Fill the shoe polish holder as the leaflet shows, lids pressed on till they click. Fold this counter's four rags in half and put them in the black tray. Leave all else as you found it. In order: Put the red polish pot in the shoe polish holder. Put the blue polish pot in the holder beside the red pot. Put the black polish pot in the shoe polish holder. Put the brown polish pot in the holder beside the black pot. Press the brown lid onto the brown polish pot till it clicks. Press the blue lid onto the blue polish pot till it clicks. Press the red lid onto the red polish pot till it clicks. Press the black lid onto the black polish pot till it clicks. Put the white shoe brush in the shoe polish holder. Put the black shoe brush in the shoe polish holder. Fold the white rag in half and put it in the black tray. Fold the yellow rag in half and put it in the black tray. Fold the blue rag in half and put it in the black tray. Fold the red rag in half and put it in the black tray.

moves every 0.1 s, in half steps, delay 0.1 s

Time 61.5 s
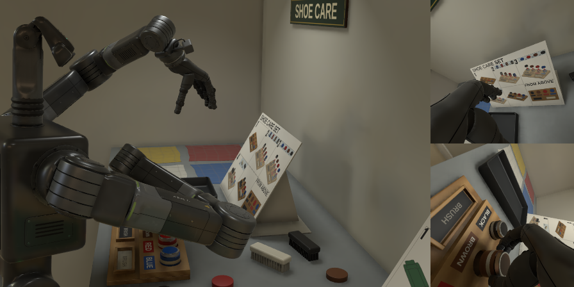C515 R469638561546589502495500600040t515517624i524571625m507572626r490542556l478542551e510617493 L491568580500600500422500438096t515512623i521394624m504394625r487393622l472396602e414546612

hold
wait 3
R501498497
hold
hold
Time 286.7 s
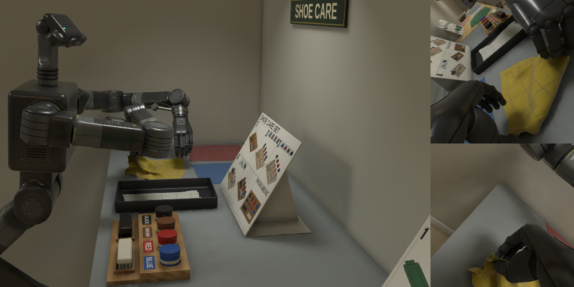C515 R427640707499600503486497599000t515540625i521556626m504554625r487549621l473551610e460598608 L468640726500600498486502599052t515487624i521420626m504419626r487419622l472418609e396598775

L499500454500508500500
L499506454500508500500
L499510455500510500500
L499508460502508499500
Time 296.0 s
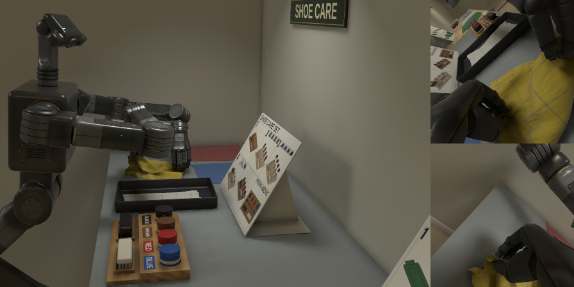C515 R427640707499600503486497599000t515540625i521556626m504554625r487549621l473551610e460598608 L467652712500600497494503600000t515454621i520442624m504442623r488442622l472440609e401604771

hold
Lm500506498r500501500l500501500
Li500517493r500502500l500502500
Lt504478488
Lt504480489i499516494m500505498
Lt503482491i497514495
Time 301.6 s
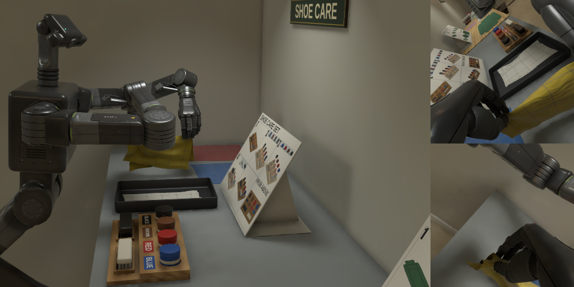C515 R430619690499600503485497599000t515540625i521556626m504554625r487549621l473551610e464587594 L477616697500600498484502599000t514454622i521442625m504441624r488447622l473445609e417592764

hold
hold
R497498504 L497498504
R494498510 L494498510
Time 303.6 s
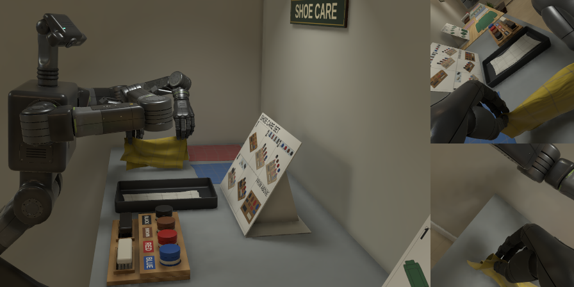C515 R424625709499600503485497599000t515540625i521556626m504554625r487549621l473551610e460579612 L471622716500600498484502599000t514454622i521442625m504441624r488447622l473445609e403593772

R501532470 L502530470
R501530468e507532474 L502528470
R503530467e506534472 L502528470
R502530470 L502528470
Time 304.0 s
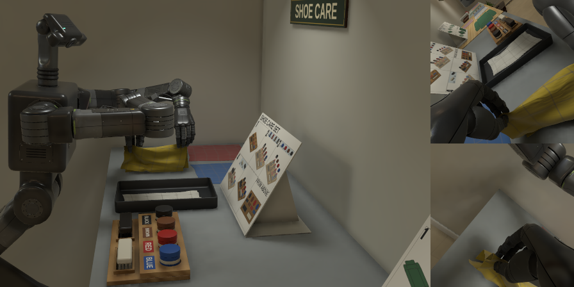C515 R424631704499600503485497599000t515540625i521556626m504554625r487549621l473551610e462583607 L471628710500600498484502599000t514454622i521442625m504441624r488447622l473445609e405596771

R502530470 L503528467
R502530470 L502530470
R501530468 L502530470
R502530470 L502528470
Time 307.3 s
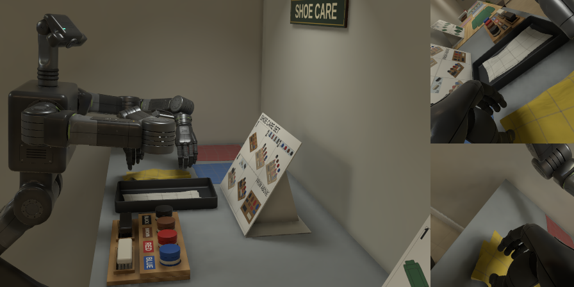C515 R427639685499600503488497599040t515519624i521574626m504574625r487575622l472577609e464589588 L474640691500600498485502599040t515480625i521426625m504425625r488425622l472423609e414602764

R495498534502532499500 L507494521
R495502534500532500500 L507496521500502500500
R495500534500532500500 L505500522
R493500535500532500500 L506500524
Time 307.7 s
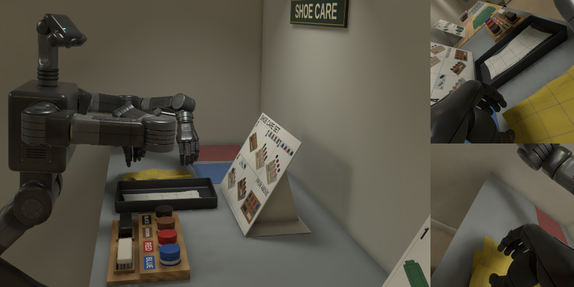C515 R426639692500600503508497600040t515519624i521574626m504574625r487575622l472577609e463590597 L475639695500600498485502599040t515480625i521426625m504425625r488425622l472423609e413602765

R492500533500530500500 L506500524
R494500532500530500500 L507500523
R496500527501526497500 L506500520500502500500
R496500518501520497500 L505500513
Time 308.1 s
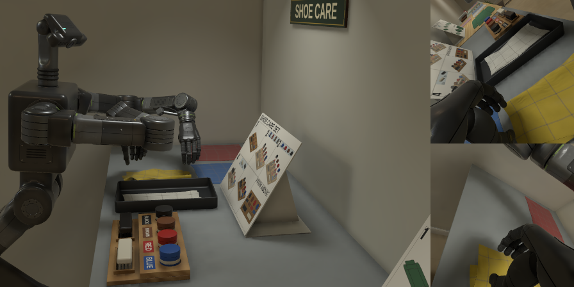C515 R426639699500600503529497596040t515519624i521574626m504574625r487575622l472577609e461592607 L477640700500600498485502599040t515480625i521426625m504425625r488425622l472423609e412602765

R496500509 L501498506
R496498502500504500500
hold
hold
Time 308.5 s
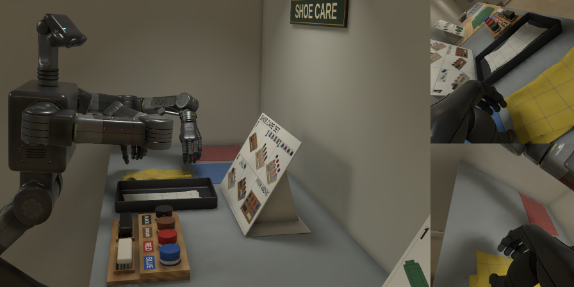C515 R425639702501600503537497593040t515519624i521574626m504574625r487575622l472577609e460593611 L477640702500600498486502599040t515480625i521426625m504425625r488425622l472423609e412602765

R499498498
L499500498
R499502498 L499508498
R499506498 L496516497
R500514496 L496514497
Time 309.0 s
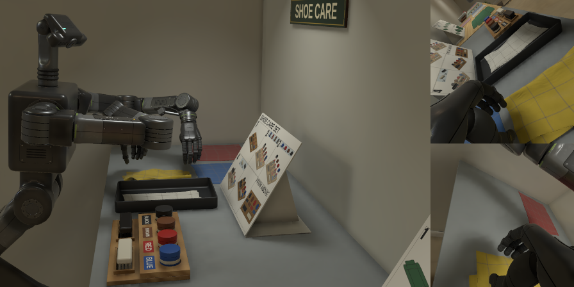C515 R425639702501600503537497593040t515519624i521574626m504574625r487575622l472577609e460593611 L478640702500600498486502599040t515480625i521426625m504425625r488425622l472423609e412602765

R502520495e497524495 L497506499
R502524495e496536493 L499510498
R503524496e495540494 L498518496
R501524497e493540495 L496524497
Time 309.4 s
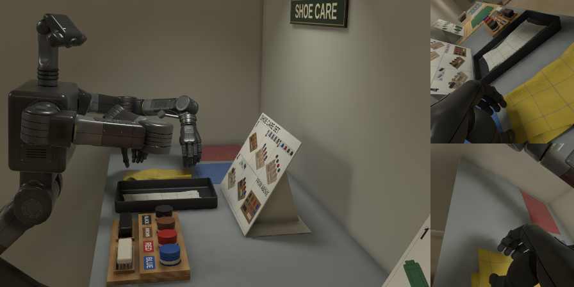C515 R426643701501600503537497593040t515519624i521574626m504574625r487575622l472577609e460597610 L477643702500600498486502599040t515480625i521426625m504425625r488425622l472423609e411603765

R501524497e493538495 L496522497
R500522496e492538493 L497522499
R500522496e492536493 L496522497
R501518497e490534494 L498518496
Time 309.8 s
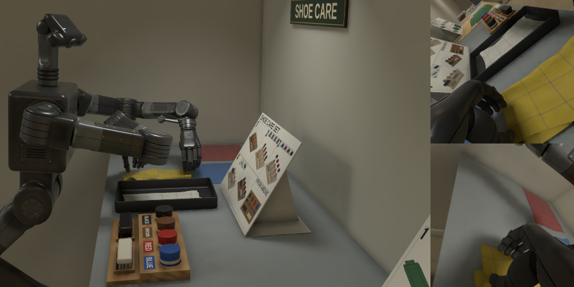C515 R426648701501600503537497593040t515519624i521574626m504574625r487575622l472577609e458604609 L477648702500600498486502599040t515480625i521426625m504425625r488425622l472423609e410605765

R499516498e491532496 L498514496
R499510498e491530496 L499510498
R499506498e492526497 L499508498
R499504498t501500500 L499504498
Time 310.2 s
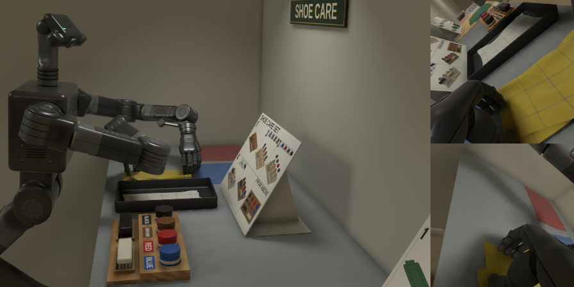C515 R426652701501600503537497593040t514519624i521574626m504574625r487575622l472577609e457611608 L477652702500600498486502599040t515480625i521426625m504425625r488425622l472423609e410606765

Rt501503500i500498500m500498500r500498500l500497500 Lt500498500i500503500m500503500r500503500l500502500
R500504500t501507499i500496499r500494500l500493500 L498502496t500493499m500502500r500506500l500506500
R501504502t502515498i500492499m500496499 L499502494t501484497i499507499m500504499
R502504504t503527493i499487497m500494498r500495500 L500502491t502472492i499513497m500506498r500504500
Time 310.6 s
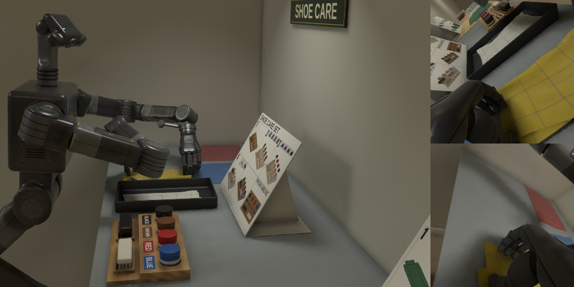C515 R426652701501600503537497593038t514519624i521572625m504573625r487572622l472574609e456612608 L477652702500600498486502599038t515480625i521427625m504427625r488428622l472426609e410606765

R503504505t504536487i499483495m500491497l500498500 L501502493t504467488i499518495m500509497r500503500l500503500
R501502506t503529488i499485495m500490497r500496500l500496500 L499500494t503475490i500516496m500509498r500504500l500504500
R500498504t502515494i500490497m500492499r500495500l500495500 L498498492i500511497m500508499r500505500l500505500
R499498503r500495500l500495500 L499498489t501489496i500512497r500505500l501505500e503494501
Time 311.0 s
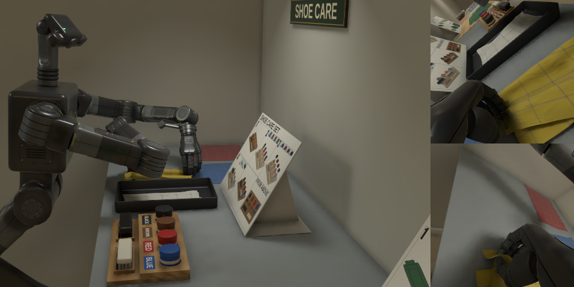C515 R427653702501600503537497593000t517547617i520560622m504564623r487567622l472569609e456613609 L477652701500600498486502599000t517452617i521438623m504436623r488433622l472431610e411607764

R500498504i500488497m500496500r500495500l500495500 L499500489t501489495i499513496m500505499r500504500l501504500
R500498504t501510496m500496500r500496500l501495500 L500500491t501489496m500505499r500504500l500504500
R502498504t501508497i500489497r500497500 L501500493t500492497i500511497m500504499r500503500l500503500
Rt500505499i500491498r500497500l500497500 Lt500495499i500510498m500503500r500503500l500503500
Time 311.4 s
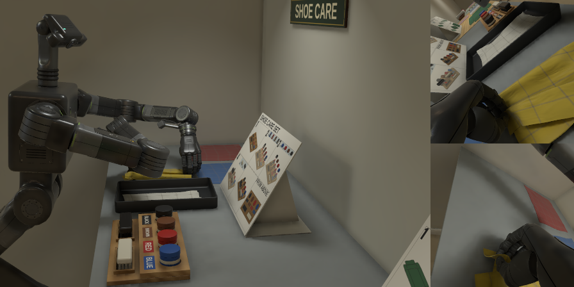C515 R427653703501600503537497593000t517547618i521560624m504560623r487560622l472562609e456613610 L477652700500600498486502599000t517452618i520438624m504440623r488439622l473437610e412606764

Rt499500501i500493499m500499500r500497500l500498500 Lt500498500i500508499m500502500
Rt499497502i500495499r500497500l500498500 L498500496t499502501i500505499m500501500r500502500l500502500
Rt499495503i500497500m500500501l500498500 Lt499503502i500503499r500502500l500502500
Rt499495502 Lt499505502r500502500
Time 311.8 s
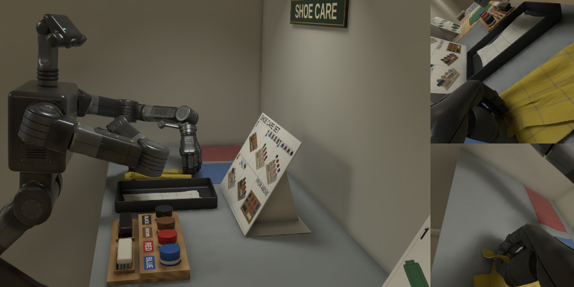C515 R427652704501600503537497593000t517544621i521559625m504559624r487557622l472559609e456612610 L477652699500600498486502599000t517455620i521441625m504440624r488442622l472440610e412606764

Rt499496502r500499500 Lt499505502i500501500m500499501
Rr500498500l500498500 Lt499505502i500499501
Rt499497501i499500500 Lt499504502
Lt500503501l500501500
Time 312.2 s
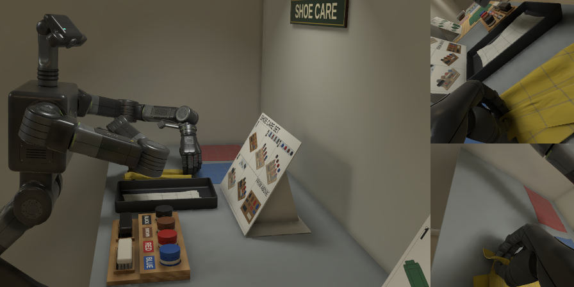C515 R428652704501600503537497593003t516540623i521558625m504559624r487555622l472557609e456612610 L478652699500600498486502599005t515461623i521442625m504440625r488443622l472441609e412606764

Rt500497501 Lr500501500
Rt500497501 Ll500501500
Rt500496501i501501500r500501500l500502500 Lt500502501r500499500l500499500
R498500496m500501500r500504500l500504500 L497500499i500501501m500502501r500497500l500497500
R498498496t500501500i500498499m501500500r500499500l500499500 Lt500497499i500501500m500501500r500501500l500501500
Rt501507498i500495499m500498500l500498500 L498498501t501487496i500506498m500503499
Rt502518493i499489496m500495498 Lt503476490i499512495m500506497r500504500l500504500
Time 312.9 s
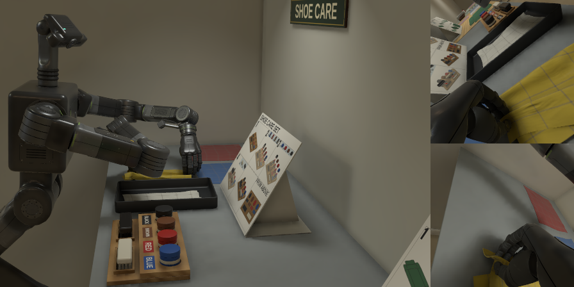C515 R427652704501600503537497593004t516539623i521558625m504559625r487556622l472558609e456612610 L477652699500600498486502599006t515463624i521442625m504441625r488443622l472441610e412606764

R499496498t503526487i499485494m500492497 Lt503477490i499513495m500507497
Rt503524488 L499496498t503479490i499512495
Rt503522490i499486495m501495498l500499500 Lt503481491
Rt503520491i499487495r500499500 Lt502483492i500512496m501505498r500501500
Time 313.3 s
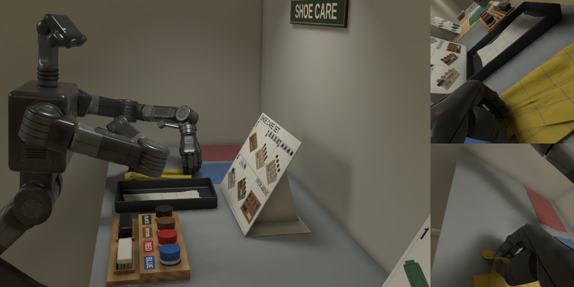C515 R427652704501600503537497593000t516543622i521556625m504556624r487554622l472556609e456612610 L477652699500600498486502599000t515457622i520443625m503443624r488446622l472444610e412606764

Rt502517493i500488496m500496499l500499500 Lt502484493i500511496
Rt502514494i500489496r500498500l500499500 Lt502486494i500510497m501504499l500501500
Rt501512495i500490497m500497499 Lt501487495
Rt501509496i499492497m500498499l501499500 Lt501488495i499509497
Rt500507498i500493498m500499500 Lt501489496i499508497
Rt500505499i500495499 Lt501491497i500507498m500503499r500501500
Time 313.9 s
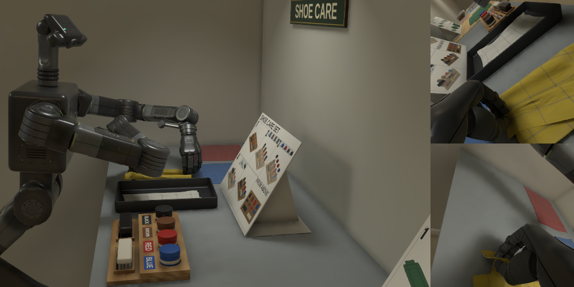C515 R428652704501600503537497593000t516542623i521556625m504555624r487552622l472554609e456612610 L478652699500600498486502599000t516457623i521443625m504443625r488447622l472445610e412606764

Rt500505499 Lt501492497i500506498
R498494496t500504499r500499500l500499500 L499494498t500493498m500502499
R498490496500498500500t500503499i500496499 L497490499t500494498i500505498l500501500
R499482494500496500500t500501500i500497499r500499500l500499500 L496482497t500495498
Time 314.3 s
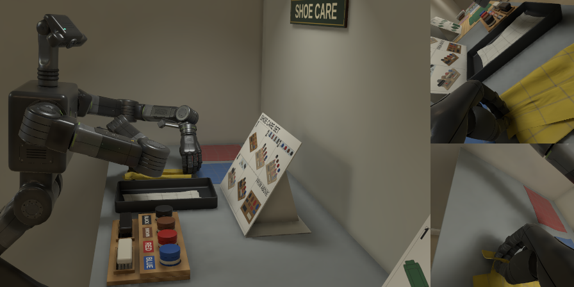C515 R427652704501600503537497593000t516541624i521556626m504555625r487551622l473553609e456612610 L478651699500600498486502599000t516458623i521443625m504443625r488448622l472445610e412606764

R501478493500494500500m501500500 L496478497t500496499i500504499
R500476491500492500500t499500500 L496476497t500497499
R500476491500492500500r500499500l500499500 L496474497t500496499
R500474491500492500500i500498500 L496474497m500502500
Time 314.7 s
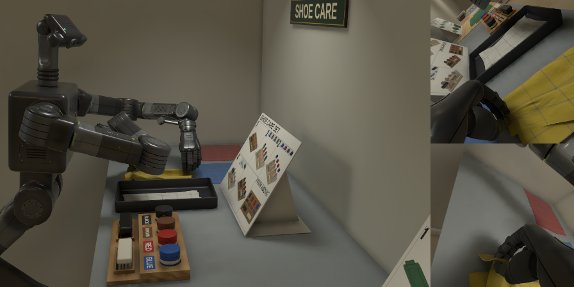C515 R428648703501600503533497594000t515540624i521555625m505555625r487551622l473552609e457610609 L477648699500600498486502599000t516458623i521443626m504443625r488448622l472446609e412605764

R503476492500494500500i500499500 L496474497t500497499
R503476492500494500500t500501500 L496476497t500498499
R501480493500494500500m499500500 L499478498t500499499i499503499m500501499r500501500
R499484494 L499484498t500499500
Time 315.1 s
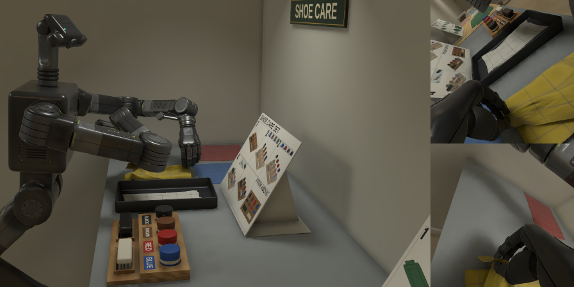C515 R428643701501600503529497596001t515540624i521555626m505555625r487550622l473552609e458608607 L477643699500600498486502599000t516459623i521443625m504444625r488448622l472446609e412603765

R498490496 L499490498t499500500i500502499
R498494496 Lt500497499i500503499
Lt500497499
Lm500501500
Lt500496499
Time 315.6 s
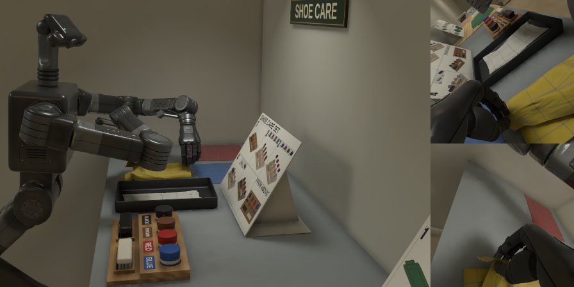C515 R428642701501600503528497596000t515540624i521555626m504555625r487550622l473552609e458606607 L477642699500600498486502599000t515459624i521444625m504444625r488449622l472446609e412602765

hold
R498494496500498500500 L498494496
R499488494500496500500 L497488495t500497500
R499476489502494499500 L496480493t500498500i500501500
R499468485502492499500 L497472490t500499500
R500464482500490500500 L498466488l501501500
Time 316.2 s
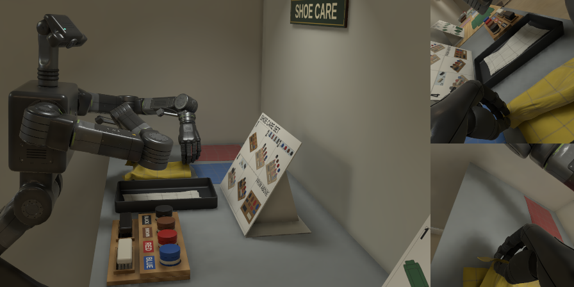C515 R428639700501600503525497597000t515540624i521555626m504555625r487550622l473552609e459605606 L477640698500600498486502599000t515459624i521444625m504444625r488449622l472446609e412602765

R499462480500488500500 L497464486r500501500
R497460481500488500500e510472484 L496464488
R497460481500488500500e508470485 L496464488t500500499
R500460482500490500500 L498464488
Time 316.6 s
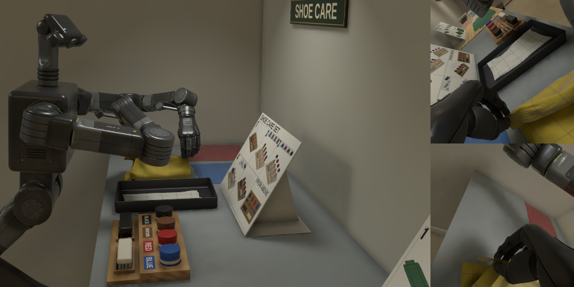C515 R428632696501600503518497598000t515540624i521555626m504555625r487550622l473552609e461601603 L476633696500600498486502599000t515459624i521444626m504444625r488450622l473447609e414600764

R499462480500490500500 L498466488
R499462480500490500500 L496466488
R500464482500488500500 L496468488t500498500
R500470487 L497472490t500497500i500502499
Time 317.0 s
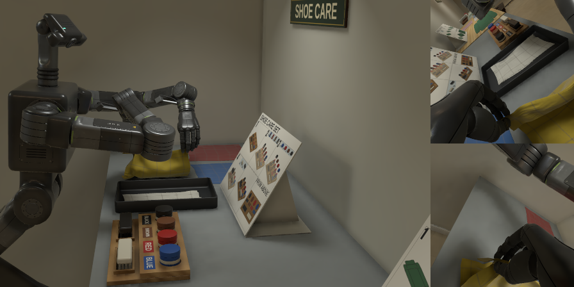C515 R428624693501600503510497599000t515540624i521555626m504555625r487550622l473552609e462596599 L476626694500600498486502599001t515460624i521444625m504444625r488450622l473447609e416596764

R499480489500494500500 L498482492
R499488494
R498494496 L498494496t500499500
Li500501500
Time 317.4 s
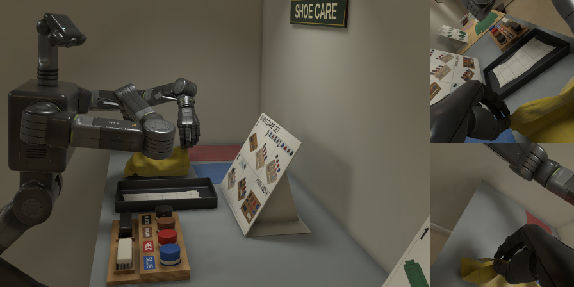C515 R428622692500600503507497600001t515540624i521555626m504555625r487550622l473552609e462594598 L476624693500600498486502599000t515459624i521444625m504444625r488450622l473447609e417596763

hold
Lt500499500
hold
R498496496 Ll500501500
R499492494 L500492496
R500486487500498500500 L500484491
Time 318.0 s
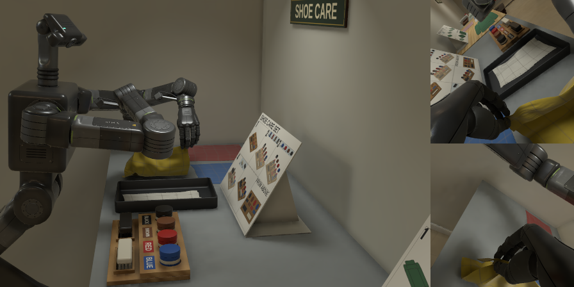C515 R428622692500600503507497600001t515540624i521555626m504555625r487550622l473552609e462594598 L476624693500600498486502599000t515460625i521444625m504444625r488450622l473448610e417596763

R501476477500494500500 L501472484
R502468470500492500500 L502462479e516480492
R501462468500492500500 L503456476e518476491
R503460467500492500500 L503456476
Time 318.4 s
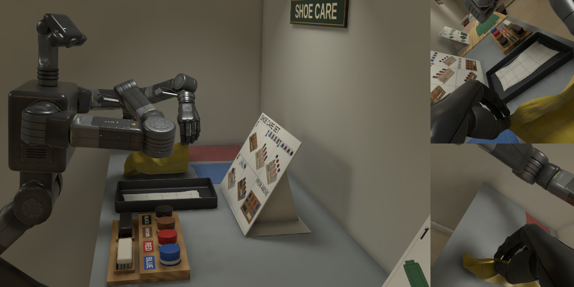C515 R429617687500600503503497600001t515540624i521555626m504555625r487550622l473552609e463592595 L477619691500600498486502599000t515460625i521444625m504444625r488450622l473448609e419594762

R502460465500492500500 L502456474
R502460465500492500500 L503456476
R502460465500492500500 L502454474
R502460465500492500500 L501456472
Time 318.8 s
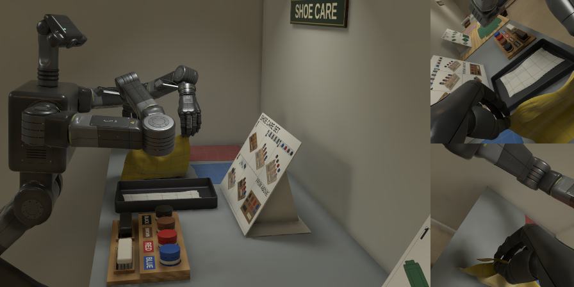C515 R430610681500600503498497600001t515540624i521555626m504555625r487550622l473552609e464589590 L478610686500600498486502599000t515460625i521444625m504444625r488450622l473448609e423589759

R501462463500492500500 L502458470
R503462462500492500500 L504460469
R503462462500492500500 L503462467
R503464467500494500500 L502466470
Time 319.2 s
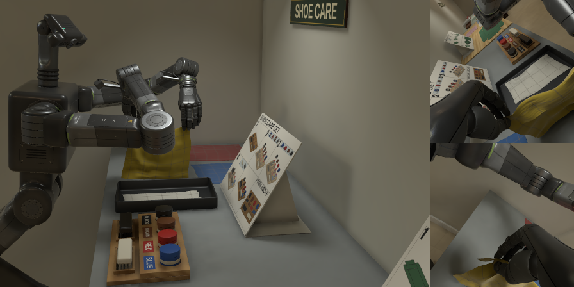C515 R431602674500600503493497600001t515540624i521555626m504555625r487550622l473552609e464586585 L478603681500600498486502599000t515460625i521444625m504444625r488450622l473448609e427586755

R501474475500496500500 L500474478
R501484484 L500482487
R498492492498498501500
hold
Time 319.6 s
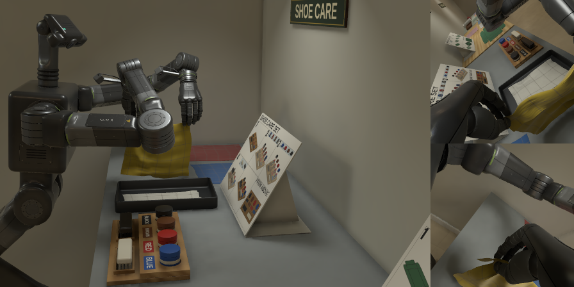C515 R431598670500600503490497599001t515540624i521555626m504555625r487550622l473552609e463584581 L479598677500600498486502599000t515460625i521444625m504444625r488450622l473448609e430583752

hold
hold
hold
hold
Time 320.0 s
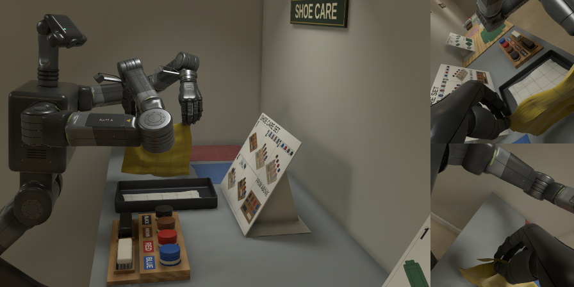C515 R431598670499600503489497599001t515540624i521555626m504555625r487550622l473552609e463584581 L479598677500600498486502599000t515460625i521444625m504444625r488450622l473448609e430583752

hold
hold
hold
hold
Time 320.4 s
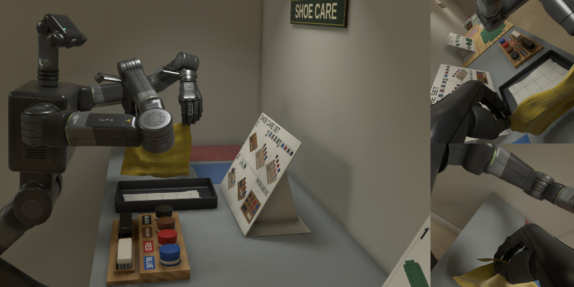C515 R431598670499600503489497599001t515540624i521555626m504555625r487550622l473552609e463584581 L479598677500600498486502599000t515460625i521444625m504444625r488450622l473448609e430583752

hold
hold
hold
hold
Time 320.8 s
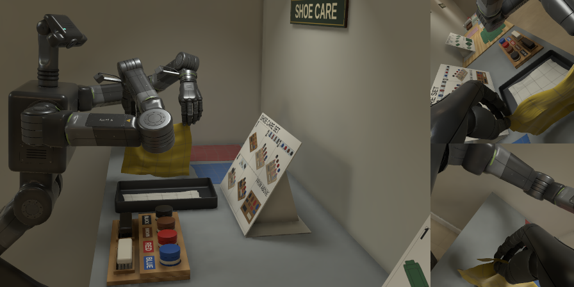C515 R431598670499600503489497599001t515540624i521555626m504555625r487550622l473552609e463584581 L479598677500600498486502599000t515460625i521444625m504444625r488450622l473448609e430583752

hold
hold
hold
hold
